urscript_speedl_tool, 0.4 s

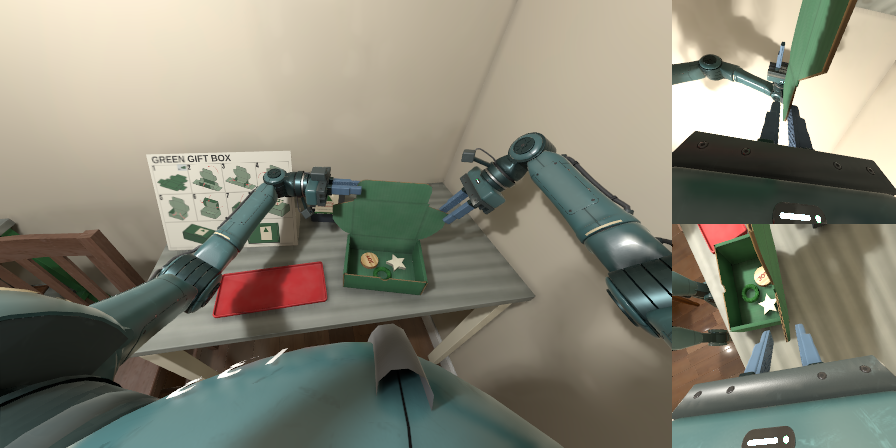R 294 400 437, -51 86 5, 12 1 99, 32. L 53 336 465, 99 -2 -12, 12 1 99, 13. Base. Head 12 45. Camera 1366, 0 71 71, 100 0 0

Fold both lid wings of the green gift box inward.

speedl(in_tool([0.004, 0.000, 0.020, 0.00, 0.00, 0.00]), a=5) # right
rq_move(180) # right
speedl(in_tool([0.001, -0.001, 0.002, 0.00, 0.00, 0.00]), a=5) # left
rq_move(254) # left
set_base([0.000, 0.000, 0.000])
set_head([0.00, 0.00])
